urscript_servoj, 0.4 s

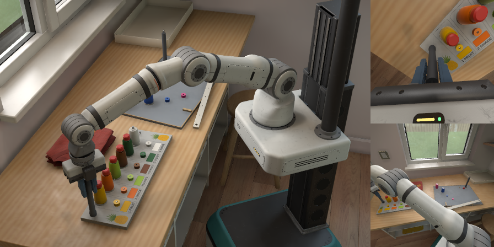R joints -17 58 47 0 74 93, 757 208 116, 0 0 -100, -97 -24 0, 22. Torso joints 457. Base. Camera 820 1350 1176, -24 -76 -60, -95 32 -2
servoj([-0.2906, 1.0207, 0.8243, -0.0013, 1.2971, 1.6216])
rq_move(205)
set_torso([0.457])
set_base([0.000, 0.000, 0.0000])

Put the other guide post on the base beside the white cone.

servoj([-0.2702, 1.0019, 0.8440, -0.0008, 1.2966, 1.5965])
rq_move(185)
set_base([0.000, 0.000, -0.0001])
